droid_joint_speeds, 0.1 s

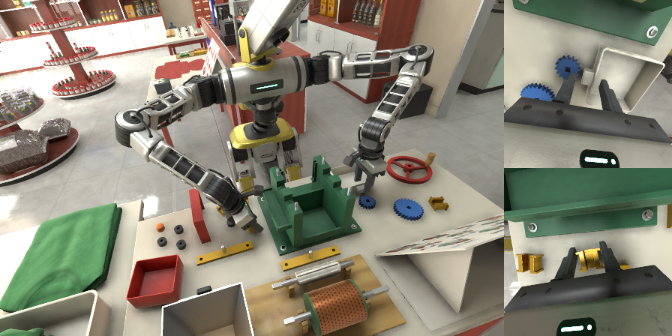R joints 98 45 -125 100 -64 46 -62, 424 -142 26, -7 42 -91, 99 17 0, 42. L joints 104 54 -122 114 -90 69 -31, 394 237 58, 0 0 -100, -100 -3 0, 44. Torso joints 383. Base. Camera 923 -193 661, -77 10 -63, 21 97 -11

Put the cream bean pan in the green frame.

[-0.02, 0.12, -0.01, -0.05, 0.01, 0.03, -0.04, 0.71, -0.16, -0.05, -0.04, -0.10, -0.11, -0.13, 0.00, 0.60, 0.000, 0.000, 0.000, 0.00]
